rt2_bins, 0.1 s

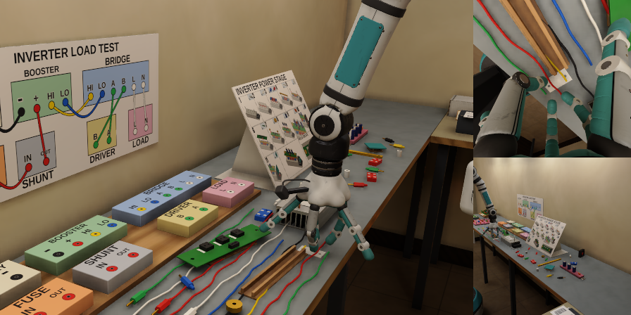R 472 110 31, 0 0 -100, 29 -96 0, 35, tips 0 -26 147, 110 -35 132, 15 21 147, -15 21 147, -113 -37 129. Base. Camera -124 954 523, 68 -67 -30, -69 -72 5

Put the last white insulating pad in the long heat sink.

0 128 128 125 128 128 128 195 128 128 128 128 128 128 128 128 128 128 128 128 128 128 128 128 128 128
